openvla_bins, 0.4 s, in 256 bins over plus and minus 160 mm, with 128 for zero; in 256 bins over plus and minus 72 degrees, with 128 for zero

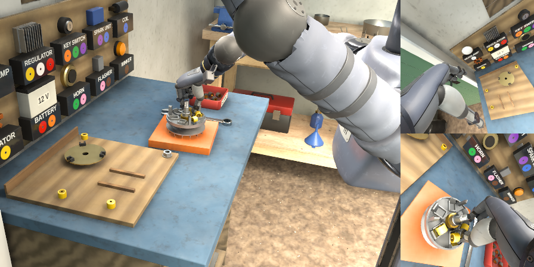R -31 -72 1189, 1 78 62, -94 -21 26, 2, tips 16 34 124, 16 58 126, 6 45 63, -10 43 56, -22 41 51. L -126 -260 754, -6 88 46, 100 9 -4, 96, tips 15 12 123, 21 -106 124, 4 -106 125, -13 -107 122, -28 -104 102. Base. Camera 570, 6 -88 -46

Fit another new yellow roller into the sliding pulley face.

137 132 122 125 173 151 0 128 128 128 128 128 128 128 128 128 128 128 128 128 128 128 128 128 128 128 128 128 255 128 128 128 128 128 128 128 128 128 128 128 128 128 128 128 128 128 128
